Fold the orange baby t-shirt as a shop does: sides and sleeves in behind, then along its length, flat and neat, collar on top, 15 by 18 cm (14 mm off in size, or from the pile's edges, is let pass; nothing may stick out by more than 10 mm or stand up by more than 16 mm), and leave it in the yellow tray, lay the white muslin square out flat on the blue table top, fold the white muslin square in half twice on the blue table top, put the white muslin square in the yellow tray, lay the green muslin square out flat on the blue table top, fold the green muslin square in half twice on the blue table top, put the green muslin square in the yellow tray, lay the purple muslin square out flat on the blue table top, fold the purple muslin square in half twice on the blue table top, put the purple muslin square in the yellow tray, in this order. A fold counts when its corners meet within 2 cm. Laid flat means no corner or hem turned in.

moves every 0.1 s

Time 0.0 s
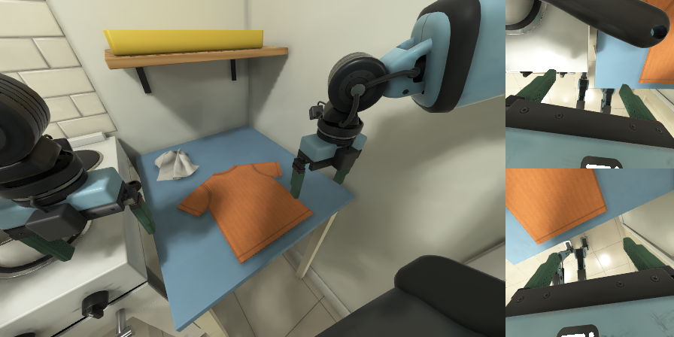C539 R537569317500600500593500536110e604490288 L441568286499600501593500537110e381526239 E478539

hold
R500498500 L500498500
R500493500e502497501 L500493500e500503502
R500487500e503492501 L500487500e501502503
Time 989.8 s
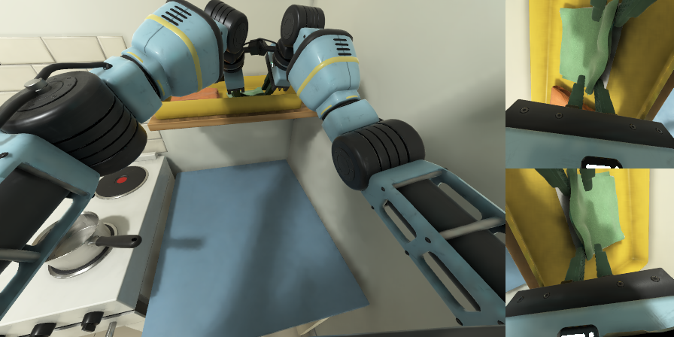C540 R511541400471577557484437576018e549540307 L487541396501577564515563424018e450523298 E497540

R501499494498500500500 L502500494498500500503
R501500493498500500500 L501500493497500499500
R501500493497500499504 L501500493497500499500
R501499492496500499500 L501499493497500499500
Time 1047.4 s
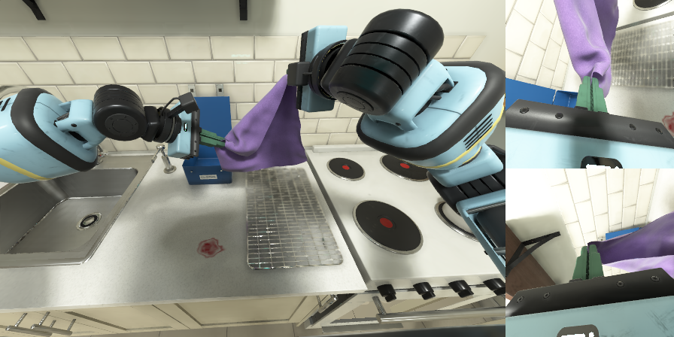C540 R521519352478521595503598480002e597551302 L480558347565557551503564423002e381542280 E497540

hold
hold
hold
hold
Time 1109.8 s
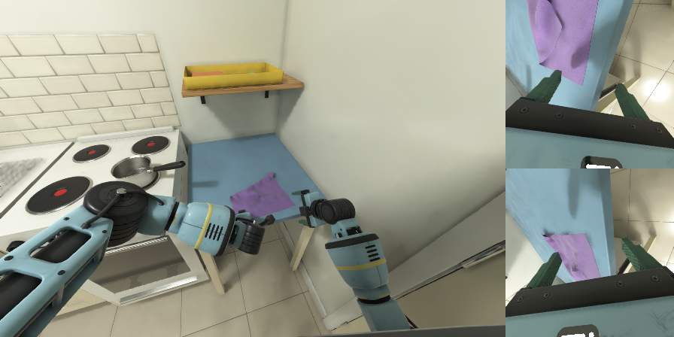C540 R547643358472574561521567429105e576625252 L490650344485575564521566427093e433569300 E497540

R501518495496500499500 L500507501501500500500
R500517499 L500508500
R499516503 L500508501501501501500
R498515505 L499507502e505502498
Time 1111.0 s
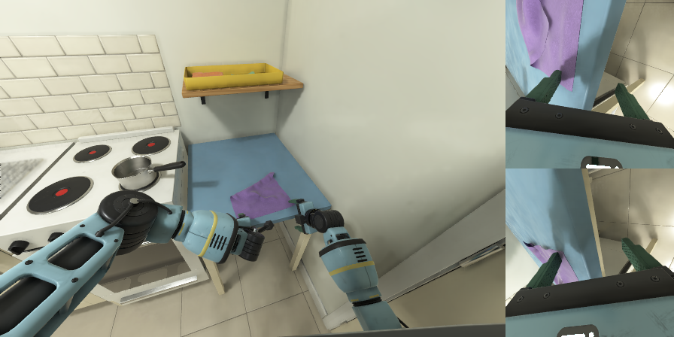C540 R546659362472572563521569431105e573626252 L490658346484572568519569431093e436574298 E497540

R500505499
hold
L500500500500500500500
R500504499498500500496 L500500500500500500494
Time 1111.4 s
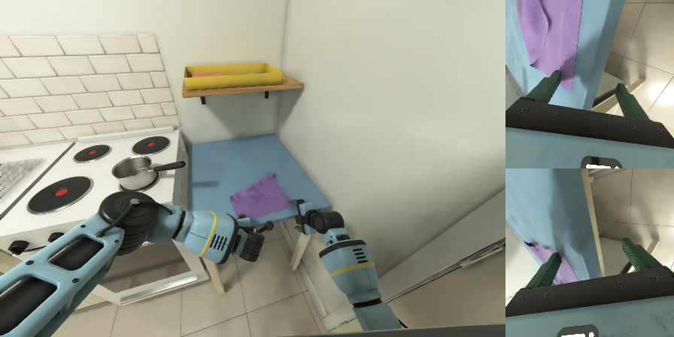C540 R546659362471571564520570431105e574626251 L490658346484572568519570431093e437575298 E497540

L500500500
R501504497499500500492 L501500499501500500490
R501503496500500500500 L501500497502500501500
R502504494500500500489 L501501496501500501491
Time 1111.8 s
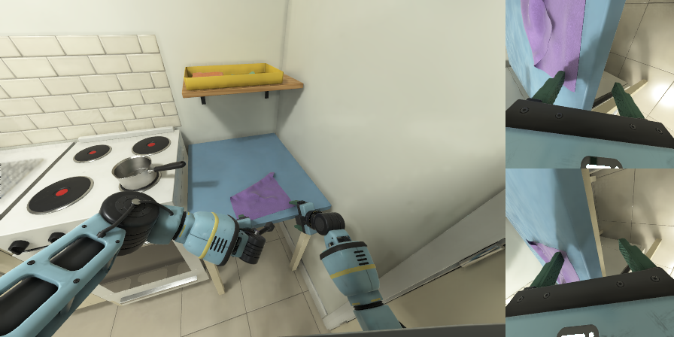C540 R546658362471569566520572433089e574626250 L490657346483569570518572433077e437575298 E497540

R502503494500500500500 L501500497501500500500
R502504494500500500487 L501501496502500500490
R502502494501500500500 L501499495502500501500
R503504492500500500486 L502501494502500501488
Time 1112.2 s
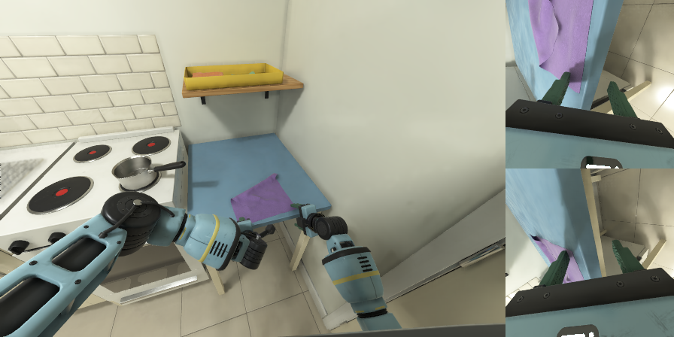C540 R546656360470565569519575437069e575627247 L490655345483566573518575437059e438575298 E497540

R503502493500500501500 L502499495502500501500
R503504492500500501486e506502491 L502501494502500500489
R502502493501500501500e506502491 L502499495502500500500
R502504492500500500486 L502501494502500501490
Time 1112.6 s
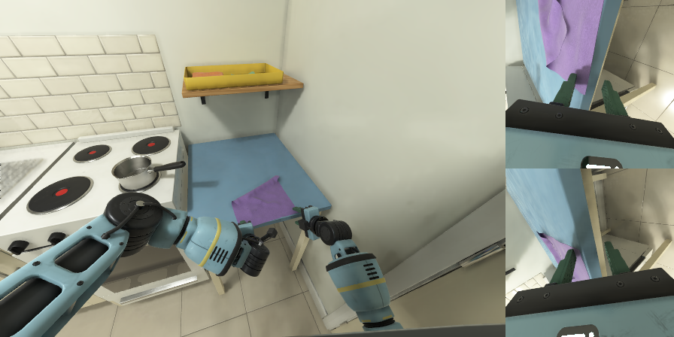C540 R547655358469562572518578440050e576628243 L491654343482562576517578440045e439575298 E497540

R502502493500500500500 L501499495502500501500
R503504493500500500489 L501500495501500500491
R503502494500500500500 L501499496501500500500
R502504494500500500492 L501500496501500501494
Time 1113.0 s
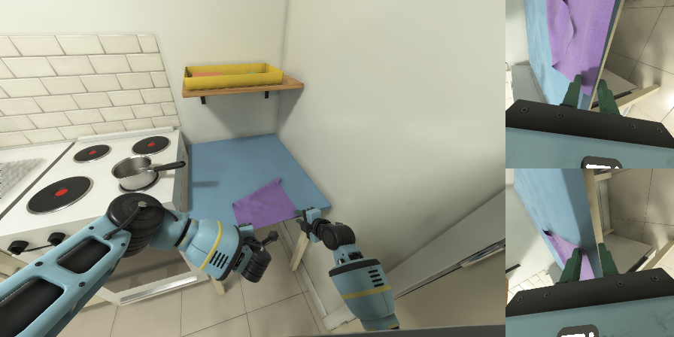C540 R547653356468559575517581444030e577628239 L491652341481559579516581444028e440575298 E497540

R502502495 L501499497501500501500
R502504495499500500500 L501500497501500500500
hold
hold
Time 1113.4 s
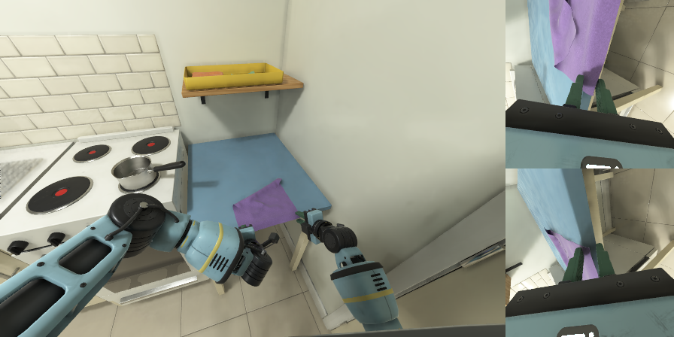C540 R548652355468557576517582445023e578628237 L491652340481557580515582445022e440576298 E497540

hold
hold
hold
L500501501
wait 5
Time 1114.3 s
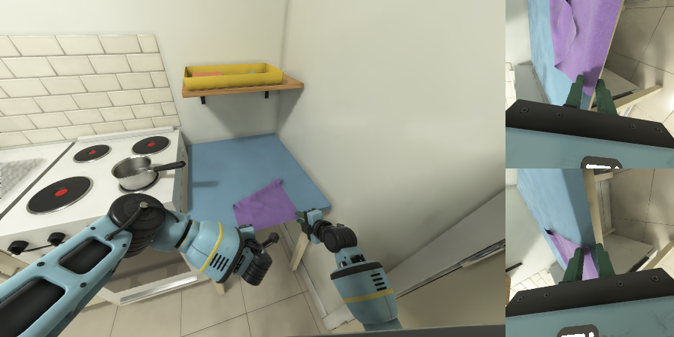C540 R548652355468557576517582445023e578628237 L491652340481557580515582445022e440576298 E497540

R500503499498500500495 L500500501500500500496
R500502500498500500489 L500500501500500500490
R500502500 L500500501
R500503500498500500493 L500501501499500500493
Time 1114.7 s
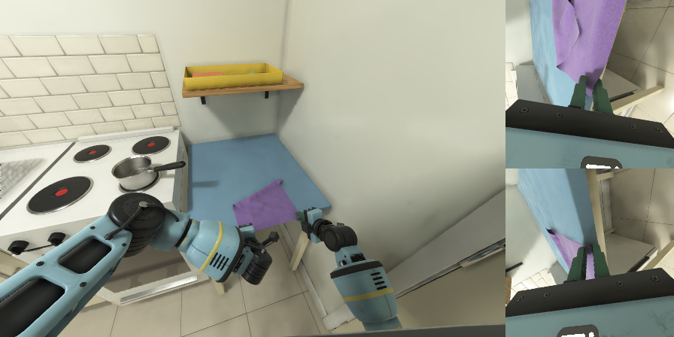C540 R548650356468557576517582446007e578628238 L491650341481556581515583446008e440575298 E497540

R500502501498500500493 L500499501499500500493
R500504500 L500501500
R500502500 L500500500498500500497e500495502
R500501500 L500499501
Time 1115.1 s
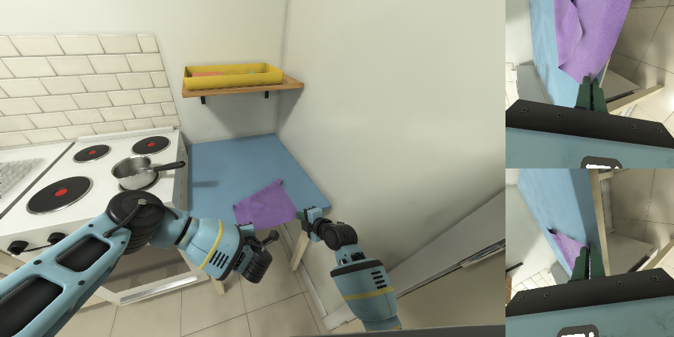C540 R547650355468557575517582445004e578628238 L491650341480557580515582445002e440574298 E497540

R500500500 L500498501
R500500500 L499499501500500499500
L499500500
L500501500
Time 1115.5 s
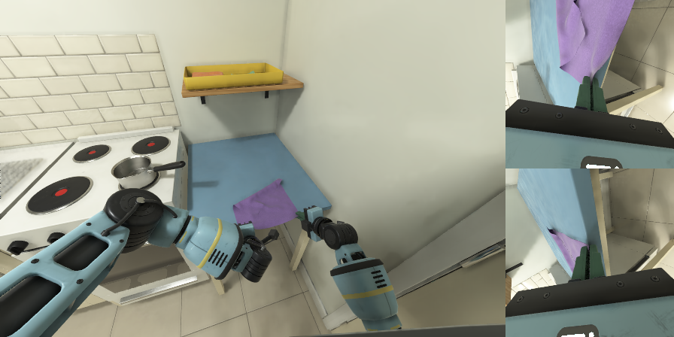C540 R547649355468558575517581444004e578628239 L491649341481557580515582445002e440573298 E497540

hold
hold
hold
R500496501 L500496501
R501491501 L500491501
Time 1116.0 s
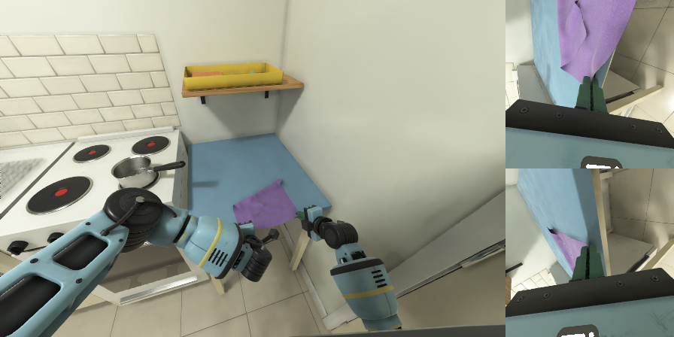C540 R547649355468558575517581444003e578628239 L491648341481557580515582445002e439573299 E497540

R501487503500500500495 L500487502
R501485503 L500486503
R500483503 L500483503
R500482503 L500482503
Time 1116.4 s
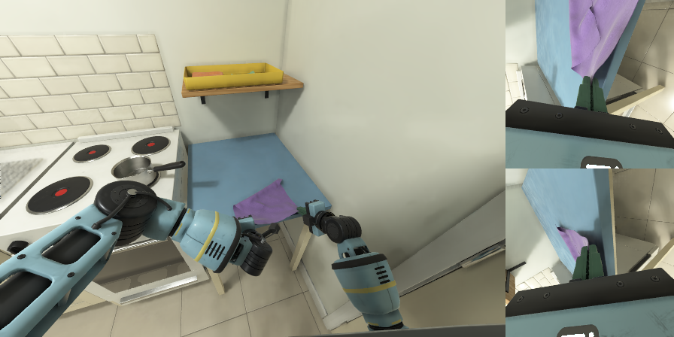C540 R548642357468558575517581444002e578628241 L491641342481557580516582445002e437569300 E497540

R500479504 L500480503e497484503
R500478504 L499478504
R499476504 L499476504
R499476504500500500500 L499476504
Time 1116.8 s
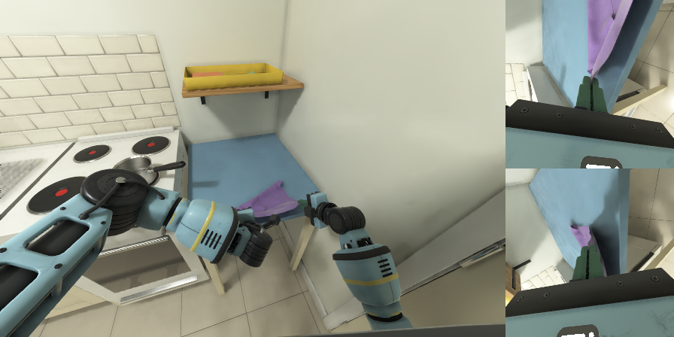C540 R547632358468558575517581444002e578627245 L491631344481557580516582445002e435562301 E497540

R498472505501500500500 L499473505
R499473504 L498473504501500501500
R499472504501500501500 L499471504e496480503
R499471504 L499471504e496479502
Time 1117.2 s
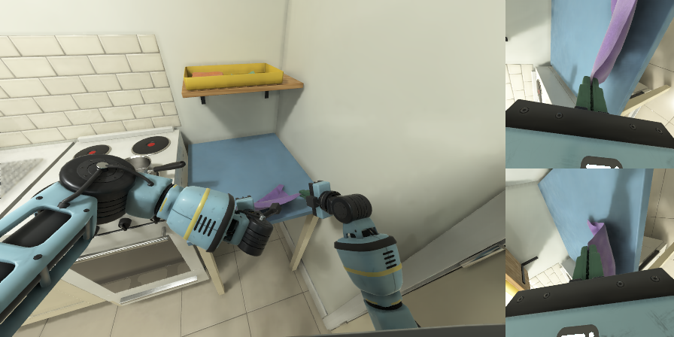C540 R547620360468557576516582445002e578625251 L490619345481556580515583446002e433555302 E497540

R499470502501500500500 L500470503501500500500e496480501
R499468501 L500470501
R500470500501500500500e504494515 L500471499
R501469500e504493515 L500469499501500501500
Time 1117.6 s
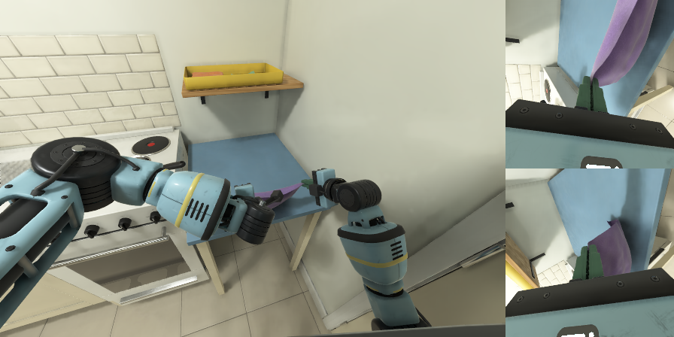C540 R547608360468556576516583446002e578623257 L490607345481556581515583446002e431546302 E497540

R501470498501500501500e503493514 L500470499502499501500
R501470498 L501470498
R500473497501500500500 L501473497501500500500
R500475497 L501475497
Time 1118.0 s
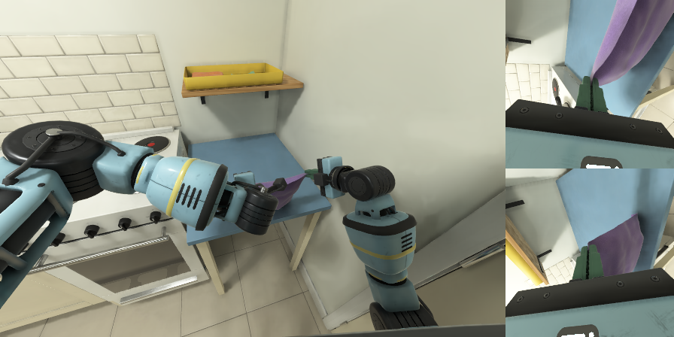C540 R547594359468555577516584448002e579620263 L491593344480554582514584448002e429539302 E497540

R501478495501500501500 L501478496502500500500
R502480494502500501500 L502480494502500501500e502486498
R503482491 L503482491
R504484489501500500500 L504484489501500501500
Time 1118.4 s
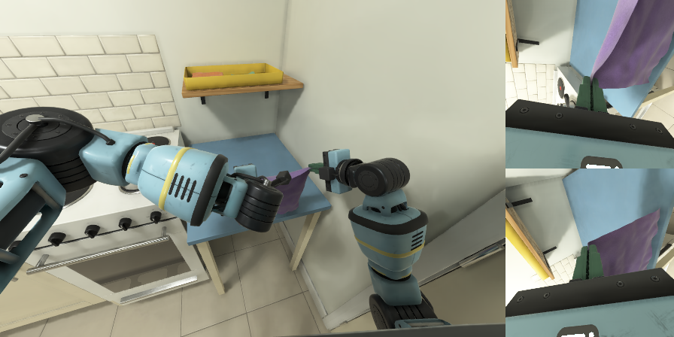C540 R548587357467553578515585449002e579618266 L491586342480552583514585450002e430534301 E497540

R504487488501500500500 L503488488
R503488489502500501500 L504488488502500500500
R503490489 L503490489e506490499
R503493490 L502492491e507487498
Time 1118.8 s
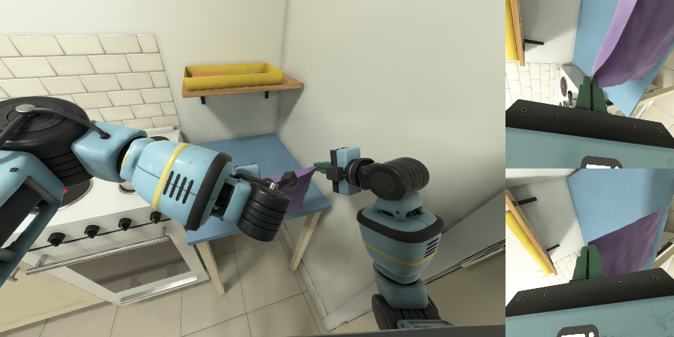C540 R550581351467551579514586451002e581617266 L493580336480550584513586452002e431530301 E497540

R502496494 L501496495
L501498498
hold
hold
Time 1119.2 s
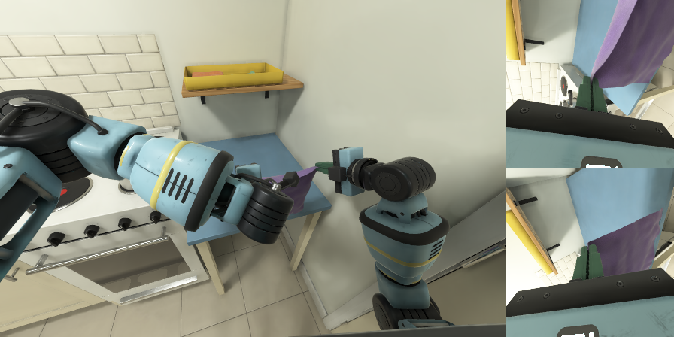C540 R550580350467551579514586451002e581617266 L493580335480550584513586452002e432528300 E497540

hold
hold
R499500501
hold
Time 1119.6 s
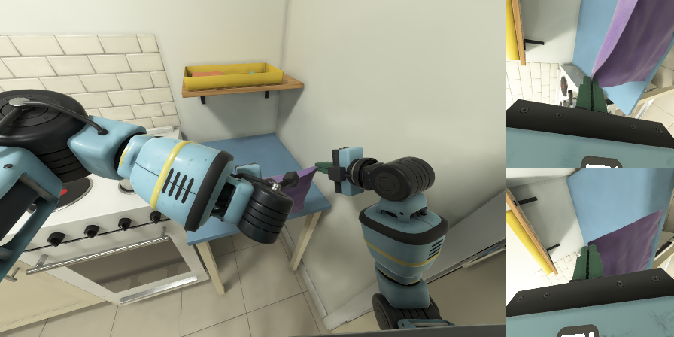C540 R550580350467551579515586451002e581617266 L493580335480550584513586452002e432528300 E497540

hold
hold
hold
L500500500501500500500
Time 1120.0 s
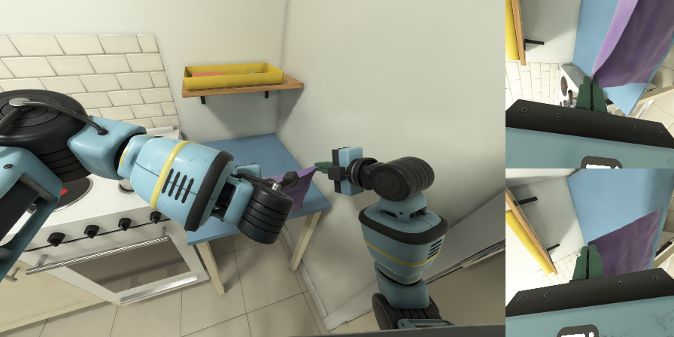C540 R550580350467551579515586451002e581617267 L493580335480550584514586452002e432528300 E497540

hold
hold
hold
hold
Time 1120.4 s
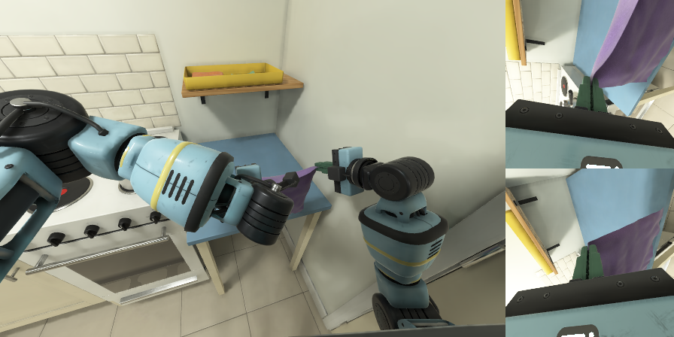C540 R550580350467551579515586451002e581617267 L493580335480550584514587452002e432528300 E497540

hold
hold
hold
hold
hold
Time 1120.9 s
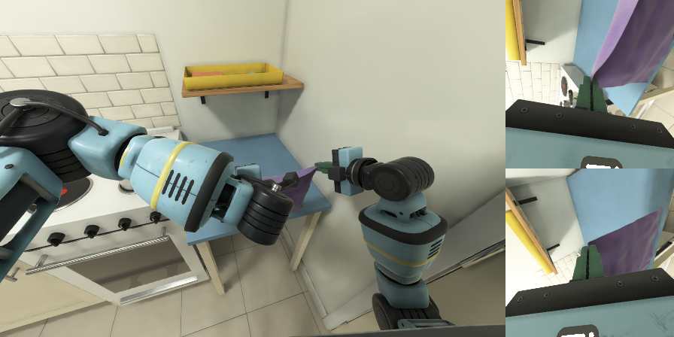C540 R550580350467551579515586451002e581617266 L493580335480550584514587452002e433528300 E497540

R500505498 L500505498499500500500
R501511496 L501511496
R502516495499500499500 L502517495499500500500
R502519494498500499500 L502519495498500500500
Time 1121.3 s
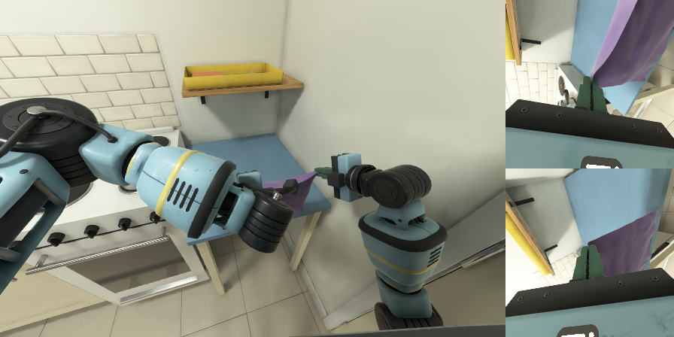C540 R550585348467552579515585450002e581619263 L494585333480551584513586451002e434531301 E497540

R501523496497500499500 L501523496497500499500
R500526498496500499500 L500526497496500499500
R500528499495500499500 L500528499496500499500e501514502
R500529499495500499500 L500528499495500498500e501513501
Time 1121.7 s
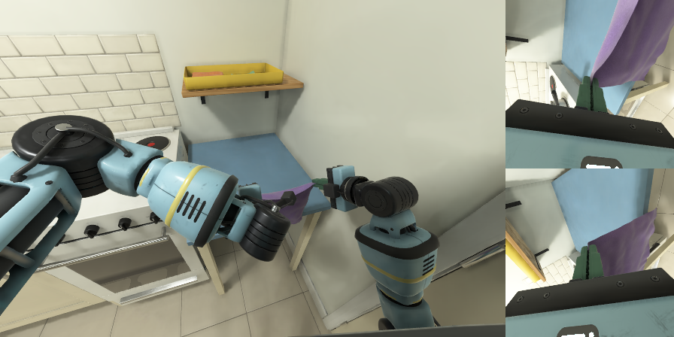C540 R550597347468558575516582445002e581622257 L494596333480556581515583446002e434537302 E497540

R501529499495500498500 L500528499494500498500
R501528499495500498500 L500527499494500498500
R500525499494500499500 L500526499495500498500
R499523499494500499500 L500523499495500499500
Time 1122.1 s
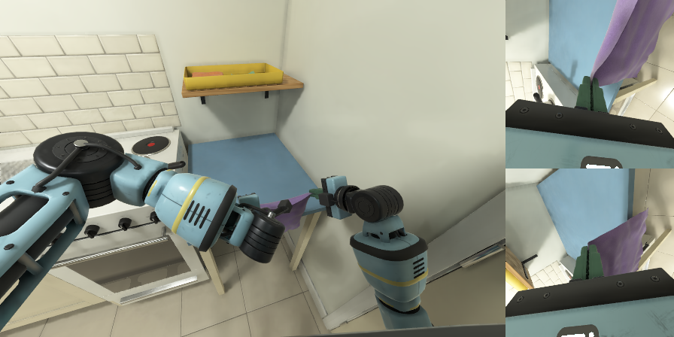C540 R550608347469564570518577438002e581624252 L494608332482563576517578440002e434544303 E497540

R500519499495500498500 L500519500495500499500
R500515499497500499500 L500515500496500499500
R500508500498500499500 L500508499
hold
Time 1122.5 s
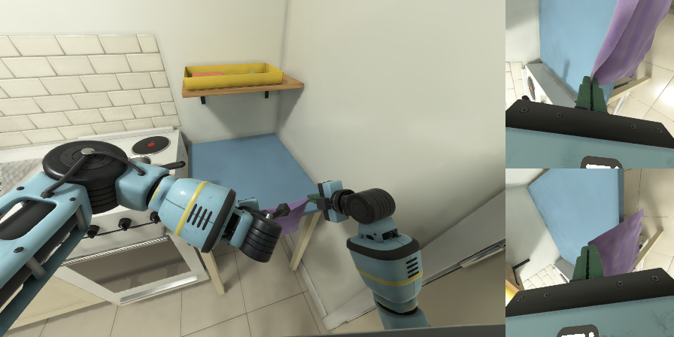C540 R550613347470567568519574435002e581624251 L494613332483566573518575436002e433548303 E497540

hold
hold
hold
hold
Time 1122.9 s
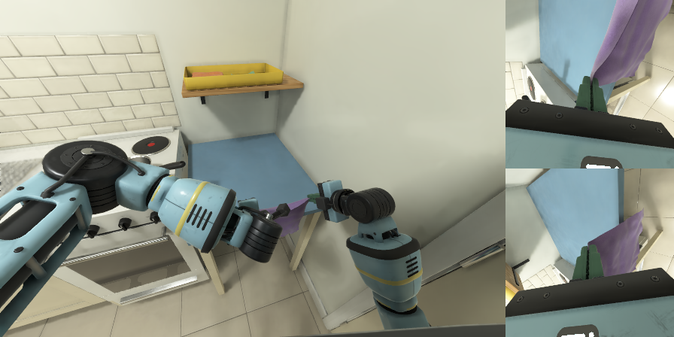C540 R550613347471568568519573435002e581624251 L494613332483566573518575436002e433548303 E497540

hold
L500499500
hold
hold
hold
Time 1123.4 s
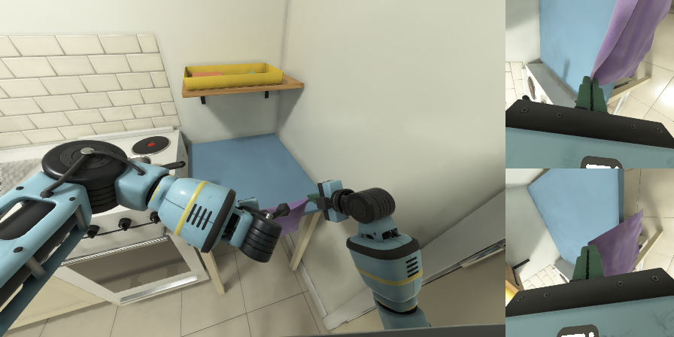C540 R550613347471568568519573435002e581624251 L494612332483566573518575436002e433548303 E497540

B504501501
B514503501
R500501501 L500501502499500500500 B528506500
B542509500
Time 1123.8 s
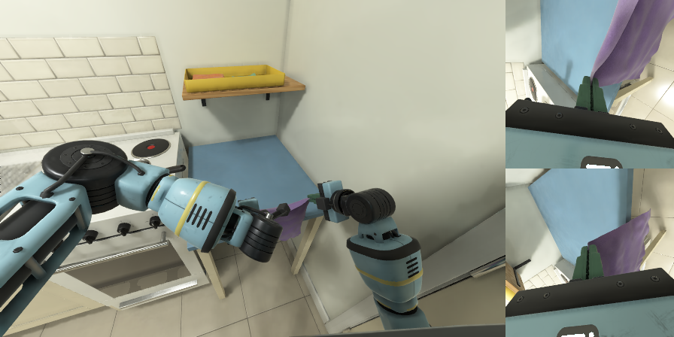C540 R550613347471567568519574435002e581625250 L494612333482566573518575436002e433548302 E497540

B552512500
B557513500
B557513500
B553511500
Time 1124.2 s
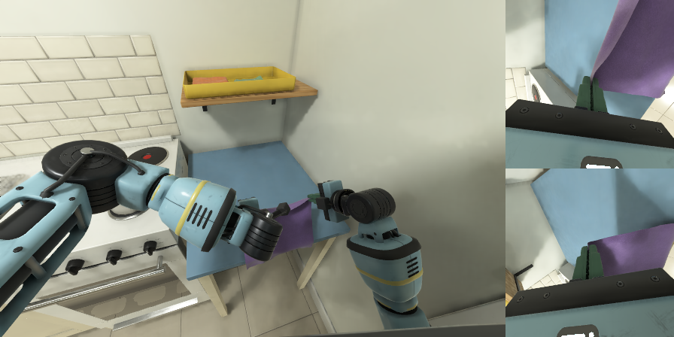C540 R551613347471568568519573435002e581624251 L494613332483567572518574436002e433548302 E497540

B544509500
B532507500
B517504500
L500498496
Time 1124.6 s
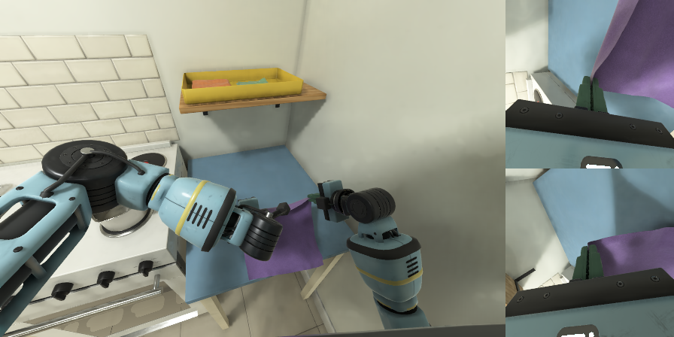C540 R551614347471568567520573435002e581624250 L494613332483567572518574435002e434548301 E497540

hold
hold
hold
hold
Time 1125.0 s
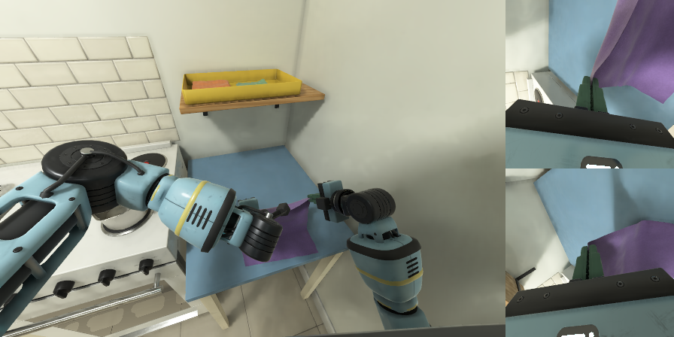C540 R550613347471568568519573435002e581624251 L494613332483567572518574436002e433548302 E497540

hold
hold
hold
hold
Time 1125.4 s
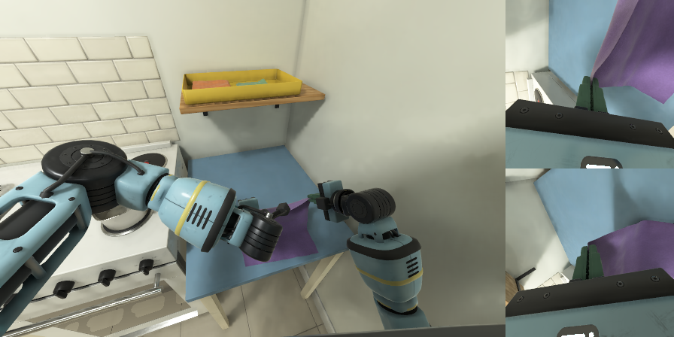C540 R550613347471568568519573435002e581624251 L494613332483567572518574436002e433548303 E497540

R500501501499500500500 L499501503499500500500
R499502502 L499503504498499500500
R499503503498500500500 L499504506497499500500
R499504504497500499500 L499505507497499500500
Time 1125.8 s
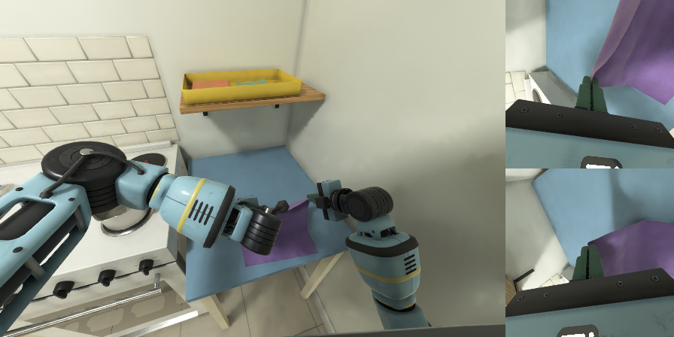C540 R550614348471569566519572434002e581624252 L494614334482569571518573434002e433548303 E497540

R499505505497500499500 L497506509496499500500
R498506505496500499500 L497507509495499500500
R498507506495500499500 L497508510495499499500
R498508507495500499500 L497509511495499499500
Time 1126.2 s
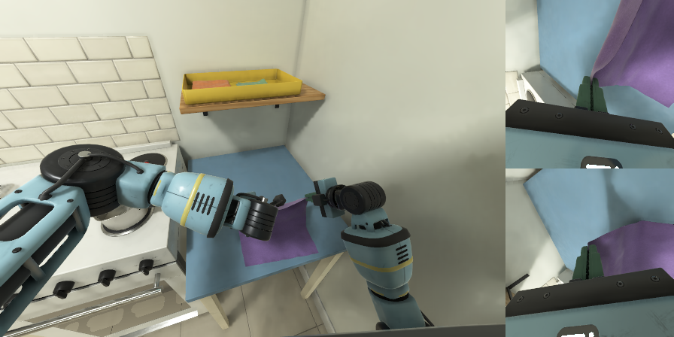C540 R550617351472574562521567429002e580623256 L492617338481574565520568429002e431550302 E497540

R497510508494500499500 L497511512494499499500
R497511508493500499500 L497511512493499499500
R497512509493500498500 L496512513492499499500
R497512510492500498500 L496513514492499499500
